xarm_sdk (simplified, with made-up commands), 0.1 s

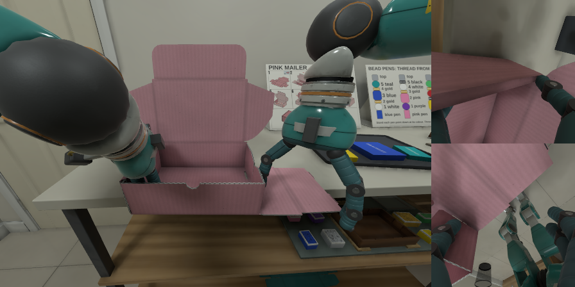R 396 -140 864, -14 6 -99, -65 -76 4, 112, tips 0 -65 146, 12 64 147, -12 65 147. L 483 134 872, 71 12 -70, 67 22 71, 84, tips 0 51 146, 12 -50 146, -12 -50 147. Base. Head 0 25. Camera 199 0 1051, 91 0 -42, 0 -100 0
right.set_servo_cartesian([395.7, -139.8, 863.8, 177.5, 8.5, -40.7])
right.set_gripper_position(756)
right.move_thumb(0.0, -64.6, 145.9)
right.move_index(11.5, 64.5, 146.7)
right.move_middle(-11.5, 64.8, 146.6)
left.set_servo_cartesian([482.6, 134.0, 872.1, 134.3, 4.2, 104.0])
left.set_gripper_position(568)
left.move_thumb(0.0, 51.4, 145.8)
left.move_index(11.5, -49.6, 146.2)
left.move_middle(-11.5, -50.3, 146.8)
base.move(0.0, 0.0, 0.0)
head.move(-0.1, 24.9)

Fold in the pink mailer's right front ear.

right.set_servo_cartesian([393.8, -111.8, 863.8, 177.6, 8.4, -40.7])
right.set_gripper_position(764)
right.move_thumb(0.0, -65.7, 145.6)
right.move_index(11.5, 64.8, 146.8)
right.move_middle(-11.5, 64.4, 147.1)
left.set_servo_cartesian([480.2, 132.7, 863.4, 135.0, 4.6, 103.8])
left.set_gripper_position(639)
left.move_thumb(0.0, 49.0, 146.3)
left.move_index(11.5, -74.6, 143.2)
left.move_middle(-11.5, -49.8, 146.7)
